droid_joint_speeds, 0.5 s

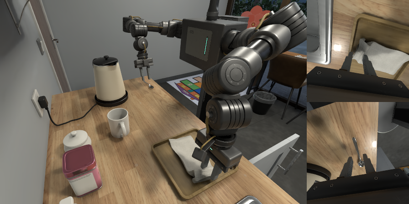R joints 97 28 -93 120 -67 4 94, 447 -80 42, 1 34 -94, -100 1 0, 31. L joints -58 133 24 67 -58 35 108, 550 600 40, 2 0 -100, 0 -100 0, 31. Torso joints 701. Camera 821 781 463, -37 -75 -54, -89 45 -1

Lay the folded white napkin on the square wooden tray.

[0.00, 0.07, 0.01, 0.05, -0.01, 0.01, -0.02, 0.72, -0.04, 0.02, 0.00, -0.02, 0.01, 0.01, 0.00, 0.94, 0.000]
